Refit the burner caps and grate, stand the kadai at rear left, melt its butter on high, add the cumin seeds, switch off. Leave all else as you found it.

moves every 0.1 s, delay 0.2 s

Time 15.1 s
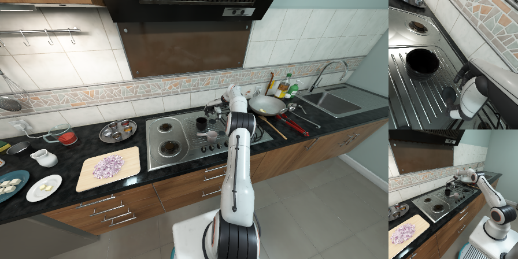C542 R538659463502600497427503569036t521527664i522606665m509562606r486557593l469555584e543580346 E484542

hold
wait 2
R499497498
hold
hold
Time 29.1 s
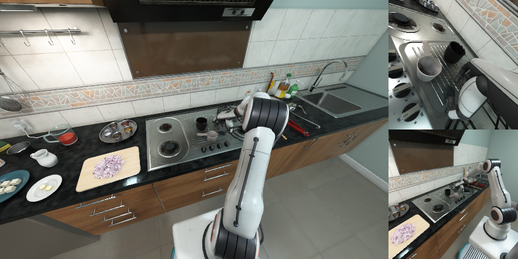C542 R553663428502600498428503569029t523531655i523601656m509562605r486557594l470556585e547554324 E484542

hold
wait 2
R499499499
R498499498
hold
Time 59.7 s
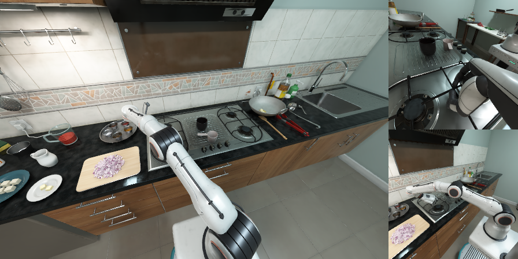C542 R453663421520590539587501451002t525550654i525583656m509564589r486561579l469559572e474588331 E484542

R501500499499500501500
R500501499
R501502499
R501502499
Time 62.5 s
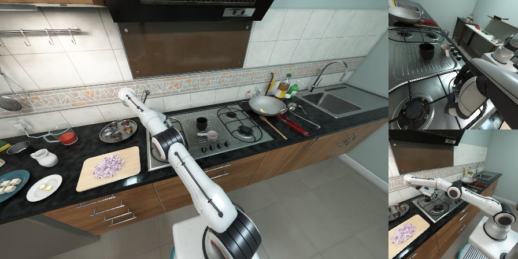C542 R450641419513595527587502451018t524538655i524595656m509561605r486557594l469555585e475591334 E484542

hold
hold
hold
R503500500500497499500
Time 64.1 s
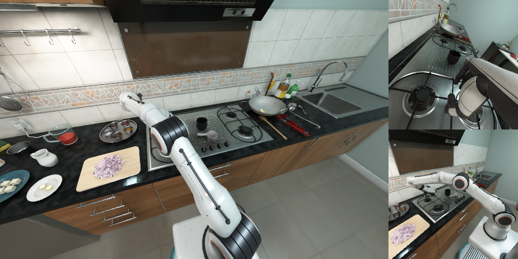C542 R451645428504597524599493511018t524538655i524595656m509561605r486557594l469555585e481570325 E484542

R502502509499481498500
R503502509498481498500
R503503510498482499500
R503504510498482499500
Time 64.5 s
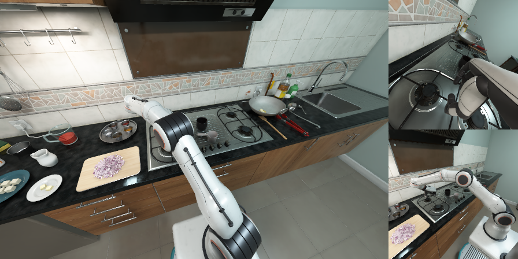C542 R451647432501598521592491538018t524538655i524595656m509561605r486557594l469555585e485564322 E484542

R502503510499481498500
R503503510499481498500
R503503510498482499500
R503503510498482499500
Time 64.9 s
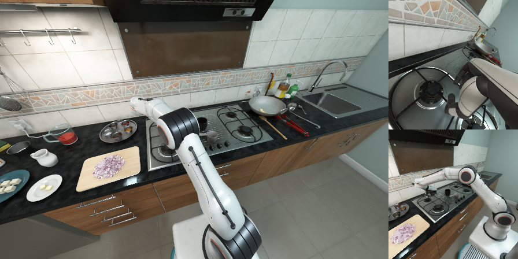C542 R452650437498598518578490562018t524538655i524595656m509561605r486557594l469555585e489560321 E484542

R502503511498482499500
R502503510498481499500
R503503510499481498500
R503503510499482498500
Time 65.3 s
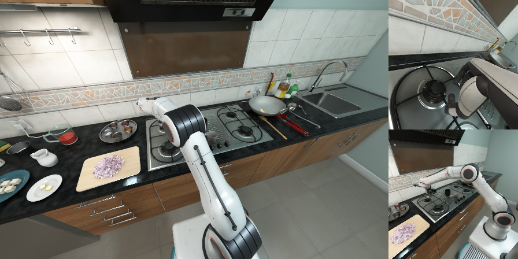C542 R452652441496599513558492581018t524538655i524595656m509561605r486557594l469555585e493558321 E484542

R502503511498482499500
R502504511498481499500
R503503510498481499500
R503503510498481499500
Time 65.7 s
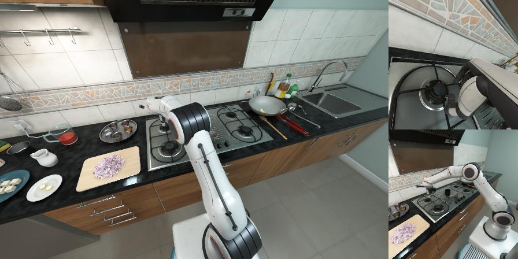C542 R452654445496600508533493594018t524538655i524595656m509561605r486557594l469555585e497558323 E484542

R502503511498482499500
R502504510498482499500
R502504510499481499500
R502504510499481499500
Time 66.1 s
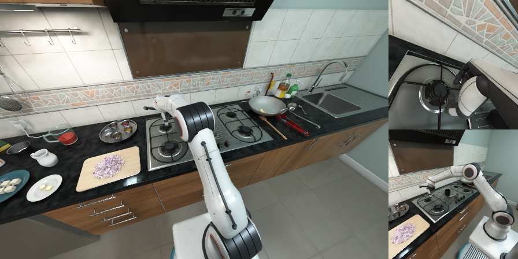C542 R453657450498600503503497600018t524538655i524595656m509561605r486557594l469555585e500560326 E484542

R502504510498482499500
R501507508498485500500
R501509506499490500500
R501506502500495500500
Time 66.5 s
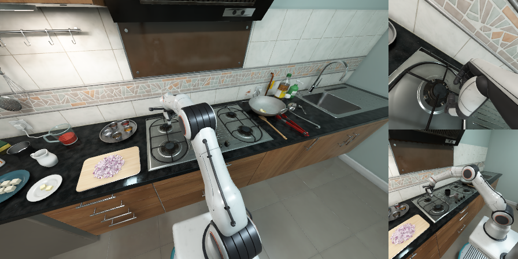C542 R453659454500600500477500597018t524538655i524595656m509561605r486557594l469555585e502564332 E484542

hold
hold
R502499500
hold
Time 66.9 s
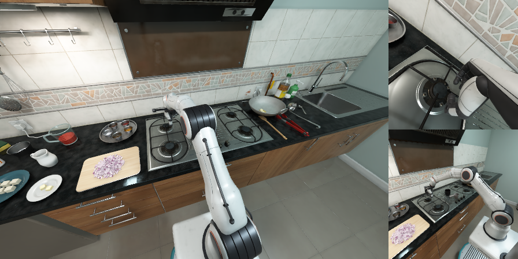C542 R453661455500600500472500596018t524538655i524595656m509561605r486557594l469555585e502565333 E484542

R502503501
R503506501
R503509500
R502510499
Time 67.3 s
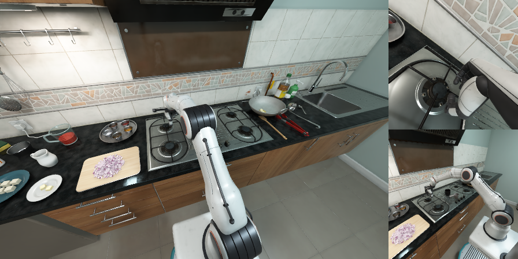C542 R454663456500600500472500596018t524538655i524595656m509561605r486557594l469555585e502566333 E484542

R501508499
R500504499
R498500499
R496500499
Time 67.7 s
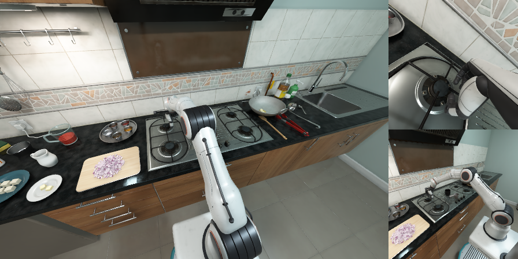C542 R454666456500600500472500596018t524538655i524595656m509561605r486557594l469555585e502567334 E484542

R496499499
R497499499
hold
hold
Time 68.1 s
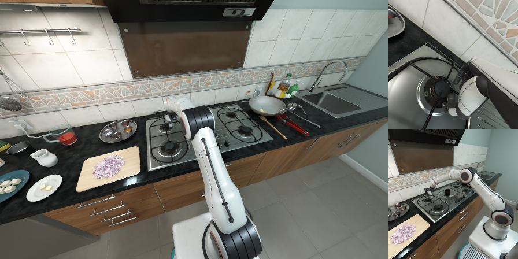C542 R452666456500600500472500596018t524538655i524595656m509561605r486557594l469555585e501567334 E484542

hold
R504498499
R506495498
R505488499
R502481499499499500500
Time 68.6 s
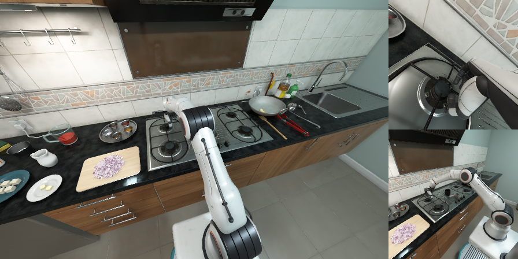C542 R453666455500600500472500596018t524538655i524595656m509561605r486557594l469555585e502567334 E484542

R502475500499495500500
R503472500500490500500
R504474500500486501500
R504478500500483501500
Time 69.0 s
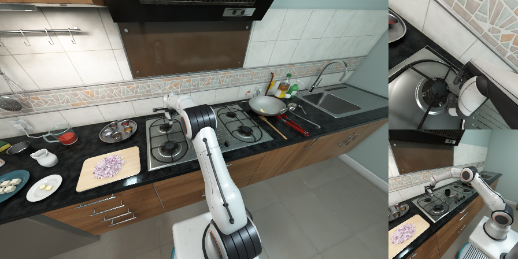C542 R454656456500600500465500594018t524538655i524595656m509561605r486557594l469555585e504564333 E484542

R505481501500482501500
R504483501499484501500
R503488500499489501500
R502493500500493501500
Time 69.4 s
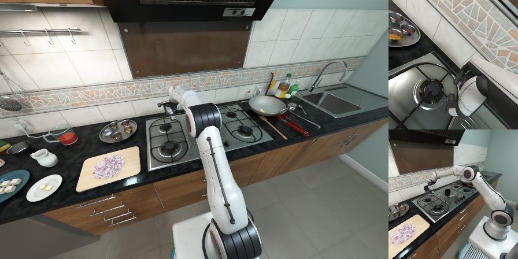C542 R455649456500600500445500584018t524538655i524595656m509561605r486557594l469555585e507565334 E484542

hold
hold
hold
R501498499 B500497500
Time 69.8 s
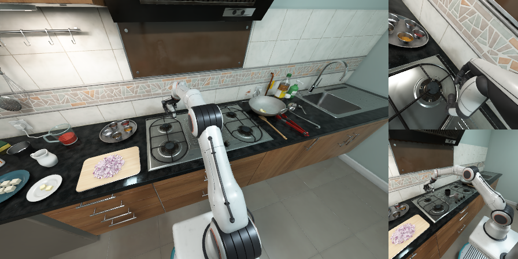C542 R455646456500600500438500578018t524538655i524595656m509561605r486557594l469555585e508565335 E484542

B500488500
B500475500
B501462501
B501451501
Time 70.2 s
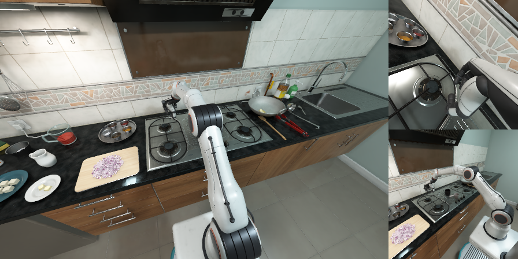C542 R456646456500600500438500579018t524538655i524595656m509561605r486557594l469555585e509565335 E484542

B501444501
R501499499 B501438500
B501436500
B500439501
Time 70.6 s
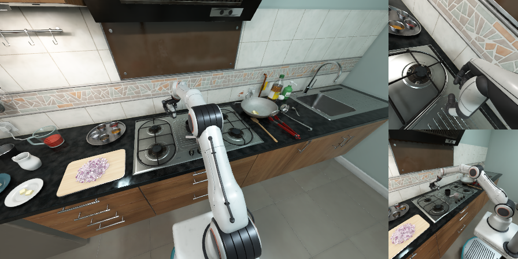C542 R456646456500600500438500579018t524538655i524595656m509561605r486557594l469555585e508565335 E484542

B500443501
B501448500
B501457500
B501469500
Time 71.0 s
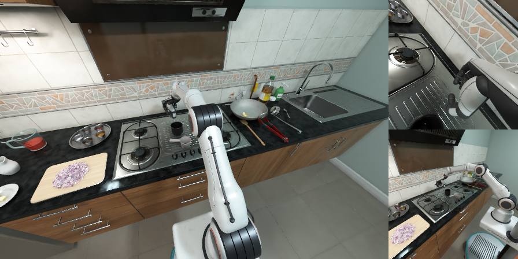C542 R455646456499600500438500579018t524538655i524595656m509561605r486557594l469555585e507565335 E484542

B500483500
hold
hold
hold
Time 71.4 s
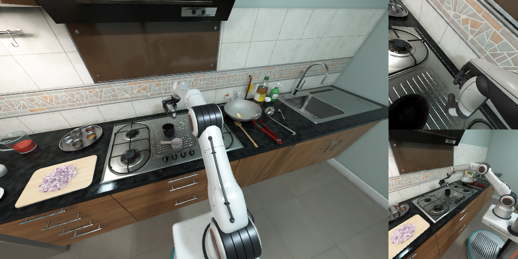C542 R455646456499600500438500579018t524538655i524595656m509561605r486557594l469555585e508565335 E484542

hold
hold
hold
hold
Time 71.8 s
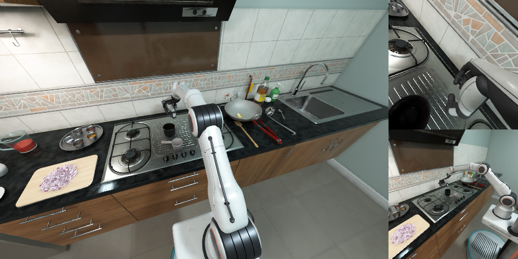C542 R456646456500600500438500579018t524538655i524595656m509561605r486557594l469555585e508565335 E484542

Rt500500501i500501502
Rt500493509i499509512m500501507r500499504
Rt500476520i499527520m498513541r499499527l502497514
Rt501463520i502538517m497551566r496529565l500507547
Rt498460510i505538506m497582556r496569571l494548566
Rt497473501i506522500m499570526r498583543l486587543
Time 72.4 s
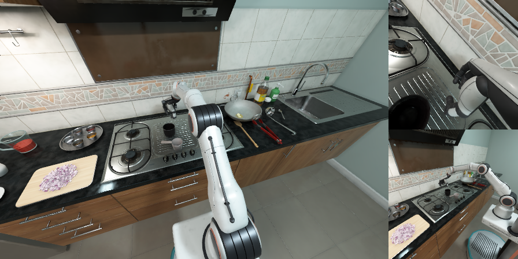C542 R456646456500600500438500579050t524521671i523617675m507567636r486554615l471552595e508565335 E484542

Rt498487498i504510499m500530503r500558511l490572512
Rt499494498m500511499r500527498l498540492
Rr500511498l502514493
Rm500504500l501507496
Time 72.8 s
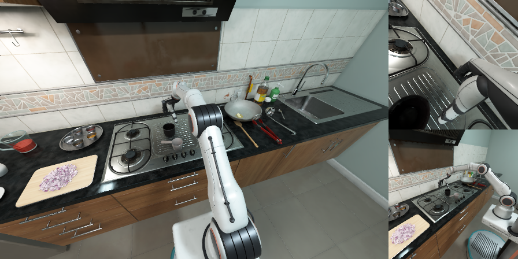C542 R456646456500600500438500579136t522486676i529647677m505645678r482645674l459640650e508565335 E484542

hold
hold
hold
R510498497502498499500t500507501i501498500m500498500r500499500l500498501
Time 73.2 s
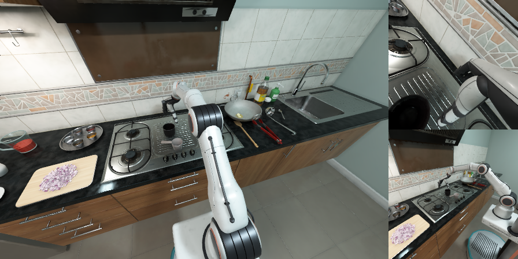C542 R456646456500600500438500579136t521484675i529647677m505649678r482649673l461645647e508565335 E484542

R521496495505494499500t500513502i500493501m500492501r500493500l500493504
R535493492509491498500t500517501i500490500m500487500r500489500l500490505
R545492490511488497500t500513500m500488500r500489500l500490504
R550492489511486496500t500511500i500497498m500489500r500489500l500491504
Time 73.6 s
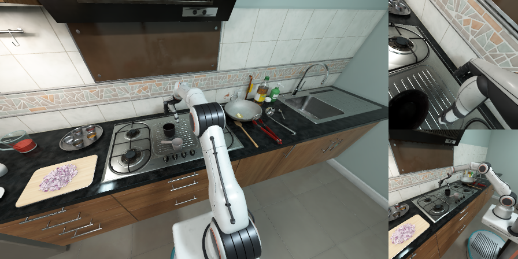C542 R462645455501600505434497575124t521495677i529637680m505643678r483644673l461639650e512559331 E484542

R552493490510486495500t500512500i500494499m500488500r500489500l500493503
R551493490509486494500t500515500i500489500m500488500r500489500l500490501
R551493490509485494500t500512500i500489500m500488500r500489500l500487501
R551493490508484493500t500510500i500489500m500488500r500489500l500490499
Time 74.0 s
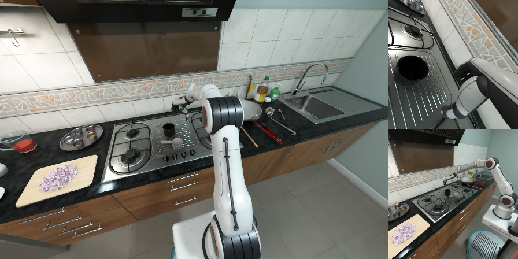C542 R483642452506597523420490559095t521512677i529630678m505627678r483629673l461627655e522551323 E484542

R551494491506484492500t500508500i500489500m500488500r500489500l500490500
R549494492505485491500t500508500i500489500m500488500r500488500l500488500
R548495492504485490500t500508500i500488500m500488500r500488500l500488500
R546495493503485489500t500508500i500488500m500488500r500488500l500489500
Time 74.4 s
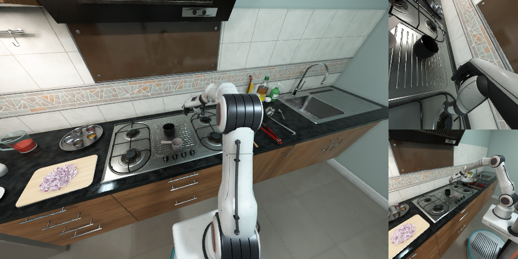C542 R507639448510592539406495535063t521526677i529613678m506609678r483612673l461609655e529547318 E484542

R544495494502485489500t500509500i501487500m500489500r500487500l500495500
R542496494500486488500t500508500i501489500m500495500r500494500l500496500
R541496494499486486500t500503500i500494500m500497500r500495500
R537497495499487486500t500499500i500499500
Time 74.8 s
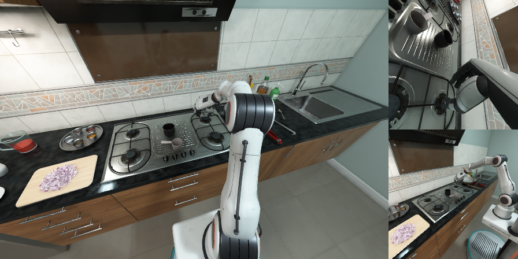C542 R524637446514588545401508515040t521536677i530599678m506596678r483598673l461599655e535548318 E484542

R536497496498488486500t500504499i500497499m500497499
R533497496497489485500t500502500i500499500m500499500
R531497497497489484500t500504500i500497500m500499500
R529499497496490484500t500499500i500501500m500501500
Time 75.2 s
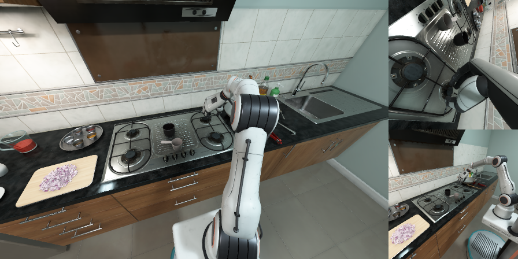C542 R541636444522585548404528495033t521539676i530593678m506593678r483595673l461597655e537549320 E484542

R527499498496490484500t500499500
R525499498495491483500i500501500
R524499498495492482500
R523499498495492483500
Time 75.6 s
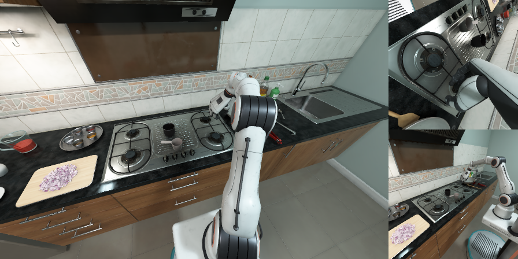C542 R554635443533581549415548479033t521539676i530594678m506594678r483595673l461597655e537552323 E484542

R523499498495491483500
R523499498495491483500
R523500498496492483500
R523499498496492483500
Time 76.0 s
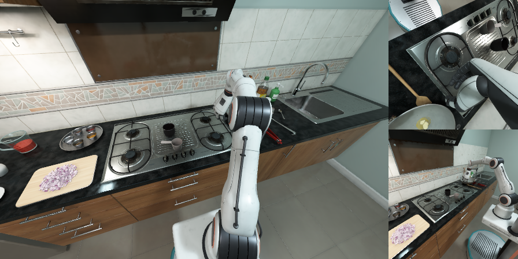C542 R566635442547573549436567462033t521539676i530594678m506594678r483595673l461597655e536554326 E484542

R523499498495492483500
R523499498495492483500
R524500498496492483500
R524503499496492483500
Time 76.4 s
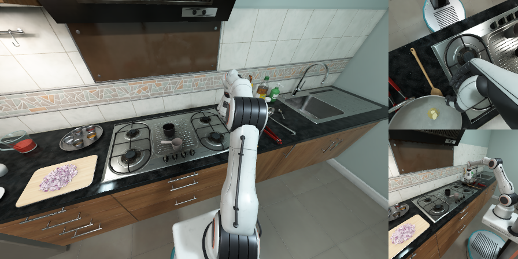C542 R575634441556566551456575451033t521539676i530594678m506594678r483595673l461597655e535555327 E484542

R524507502496492485500
R518511506498495490500
R510511507499499495500
R504507504
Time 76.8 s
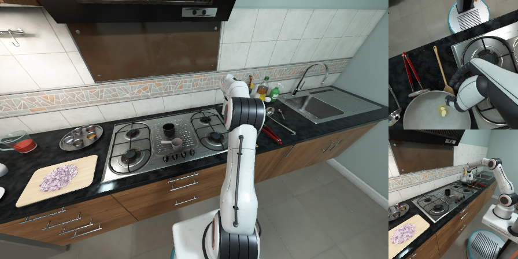C542 R586637442562555556481579442033t521539676i530594678m506594678r483595673l461597655e535556329 E484542

hold
hold
hold
hold
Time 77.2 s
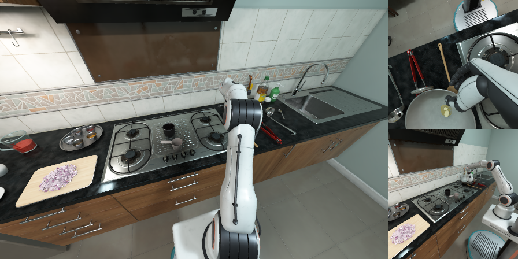C542 R588639444563555555482579442033t521539676i530594678m506594678r483595673l461597655e535558331 E484542

hold
R499499499
R498499499
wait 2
R500499498
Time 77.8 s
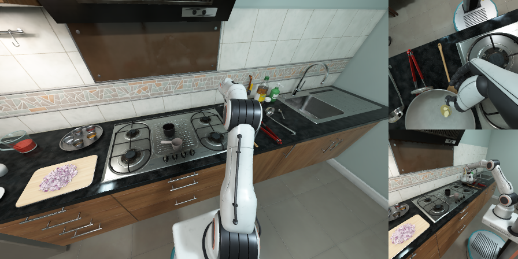C542 R587639444563555555482579442033t521539676i530594678m506594678r483595673l461597655e535558331 E484542

hold
R501503501500499500500
R504511506500498500500
R506518511
R507521513499499499500
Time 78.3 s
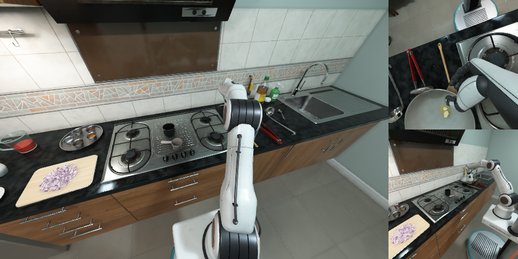C542 R588642446563555555483579441033t521539676i530594678m506594678r483595673l461597655e535559332 E484542

R507520512
R507520511500499500500
R507517510
R505513508
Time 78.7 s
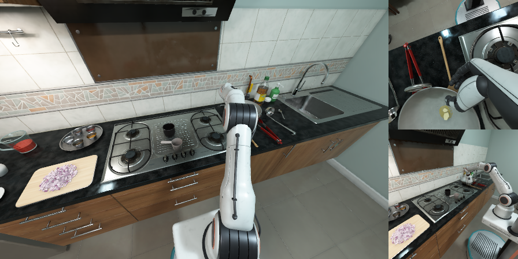C542 R591651451563555555484579440033t521539676i530594678m506594678r483595673l461597655e537567339 E484542

R502507504
hold
R500499499
hold
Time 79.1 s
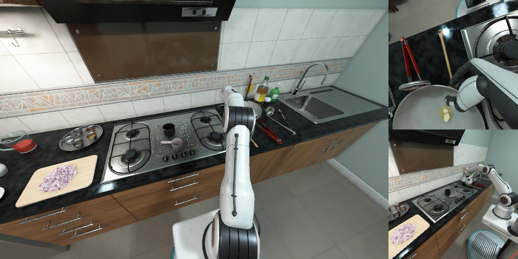C542 R593655453562555555484579440033t521539676i530594678m506594678r483595673l461597655e538571341 E484542

Rt500504500i500495500m500496500r500494500l500495500
hold
Rt500504500i500495500m500496500r500494499l500494500
Rt500504500i500495500m500495500r500494500l500494500
Ri500495500r500495500l501494500
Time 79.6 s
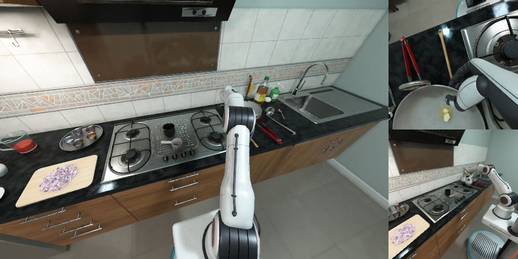C542 R593655453562555556484579441025t522543676i530589678m506590678r483589673l460592655e538571341 E484542

Rt500504500i500495500m500495500r500495500l501494500
Rt500504500i500495500m500495500r500494500l500494500
Rt500504500i500495500m500495500r500495500l500495500
Rt500504500i500499500m500501500r500500499l500495500
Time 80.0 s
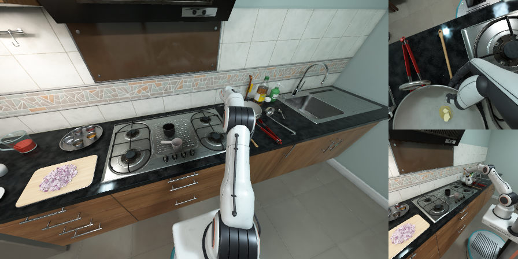C542 R593655453562555556484579440015t522547676i530583678m506585678r483583673l461584655e538571341 E484542

Rt499504500l500495500
Rt499504500
Rt500504500
Rt500505500r500501500
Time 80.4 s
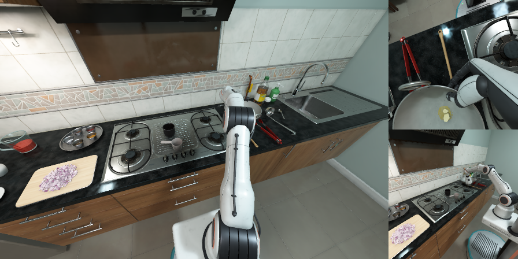C542 R593655453562555556484579440009t521553677i530582679m506585678r482582672l461577655e538571341 E484542

Rt500504500
Rt500502500i500498499l500502500
Rt501508497i499493498m500497499l500504500
Rt502518493i499488496m500494498r500498500
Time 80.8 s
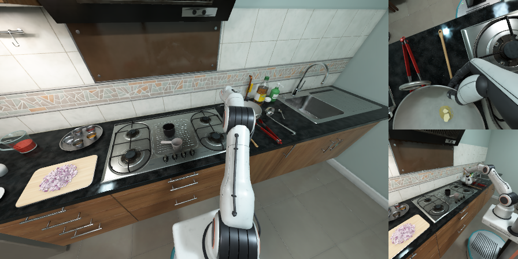C542 R593655453562555556484579440005t521557677i530582679m506585678r482583672l461577655e538571341 E484542

Rt502520492i499486495m500494497r500498499
Rt502521491i499484494m501493497r500497499
Rt503523490i499483494m501492497r500497499
Rt503526488i499481492m501491496
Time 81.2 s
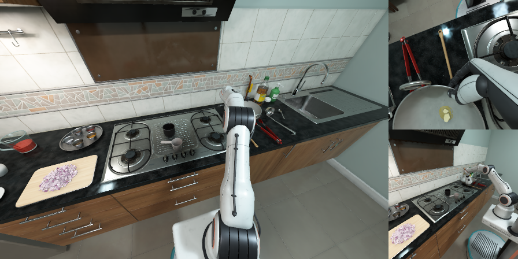C542 R593655453562556555483578440000t522562675i530581678m505584677r482582672l461581655e538571342 E484542

Rt504530486i498479491m500490496r501496499
Rt504531485i498478491
hold
hold
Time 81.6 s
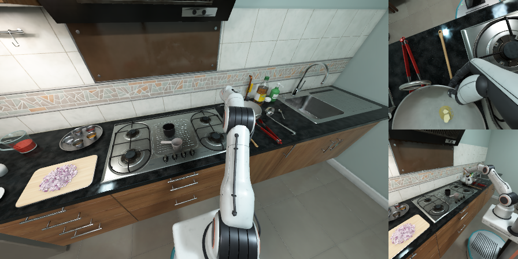C542 R593655453562556555483578440000t522562675i530580678m505583677r483582672l461581655e538572342 E484542

R499496500
hold
hold
hold
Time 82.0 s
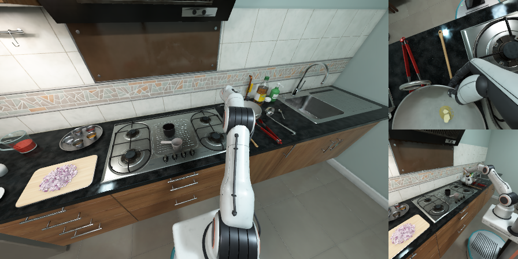C542 R592655453562557555483578439000t522562674i531580678m505583677r483582672l461581655e538572342 E484542

R499490499
R500482499503500499500
R500475499
R500472500503500498500m501489495r500494498
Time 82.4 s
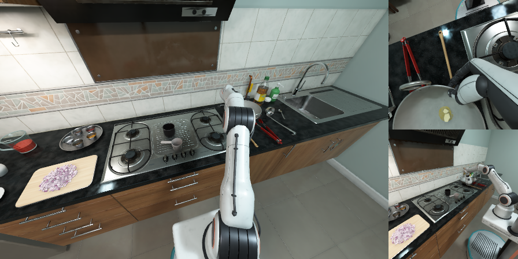C542 R592651453562557555483578439000t521562675i531580678m505584678r483584673l461581655e538571341 E484542

R499461501
R497450499504500498500
R493448496506500498500
R493467497
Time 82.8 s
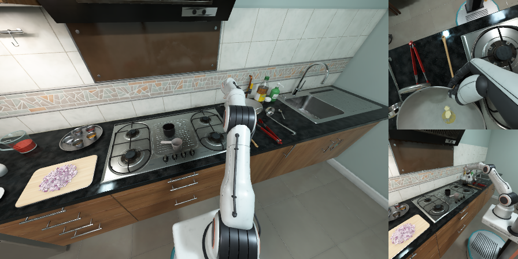C542 R592638452562557555483577439000t521561674i531580678m506585677r482585673l461581655e537568339 E484542

R496487499
R499498501t505530486r501492497
hold
hold
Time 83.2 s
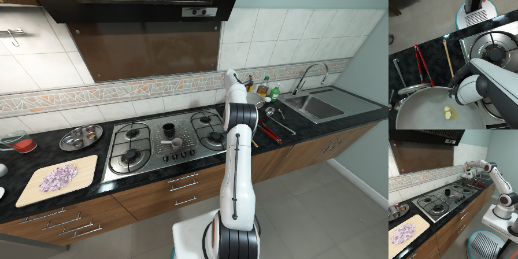C542 R590630452562556555483578440000t521561674i531580678m506585677r482584673l461581655e536565337 E484542

R499495500505499497500
hold
R496494497506501498500
R491493493507501499500
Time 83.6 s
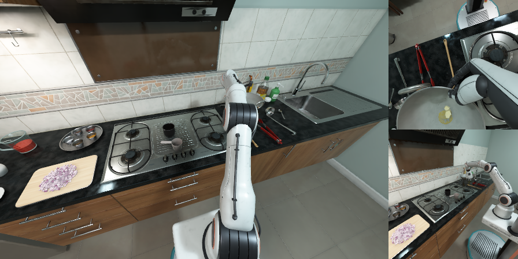C542 R590630452562554556485579440000t520561674i531580678m506585677r482585673l461581655e536565337 E484542

R482490486507500499500
R473488479506500499500
R464486474506500499500
R459485471507500499500t507531486
